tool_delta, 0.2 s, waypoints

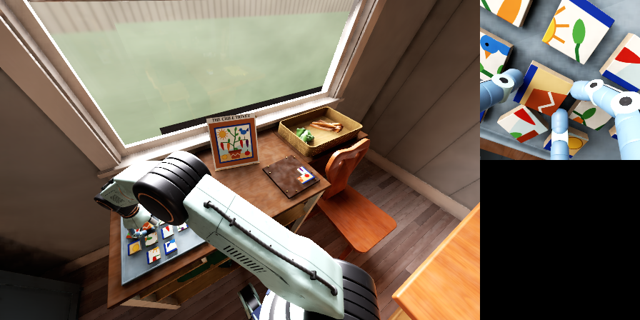R -387 685 265, 0 100 0, 47 0 -88, 44, tips 0 -48 146, 18 10 147, -18 10 148. Base. Camera 717, 0 72 69, 100 0 0

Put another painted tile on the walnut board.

R500500485500500500496t500503500i499498500m501498500
